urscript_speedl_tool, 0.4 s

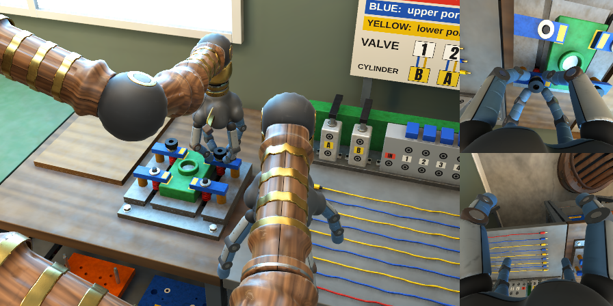R 72 730 658, 0 100 0, -34 0 94, 195, tips 0 -110 179, 109 0 179, 0 109 179, -109 0 179. L -50 845 1109, 0 100 0, -82 0 -57, 40, tips 0 30 178, 31 0 179, 0 -30 179, -30 0 179. Base. Camera 952, -2 61 79, 100 3 0

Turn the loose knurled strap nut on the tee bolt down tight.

speedl(in_tool([0.000, 0.000, 0.000, 0.00, 0.00, 0.00]), a=5) # right
rq_move(0) # right
set_thumb([0.000, 0.000, 0.000]) # right
set_index([0.000, 0.000, 0.000]) # right
set_middle([0.000, 0.000, 0.000]) # right
set_ring([0.000, 0.000, 0.000]) # right
speedl(in_tool([0.000, -0.001, 0.000, 0.00, 0.00, -1.87]), a=5) # left
rq_move(201) # left
set_thumb([0.000, 0.003, 0.000]) # left
set_index([0.000, 0.000, 0.000]) # left
set_middle([0.000, 0.000, 0.000]) # left
set_ring([0.000, 0.000, 0.000]) # left
set_base([0.000, 0.000, 0.000])
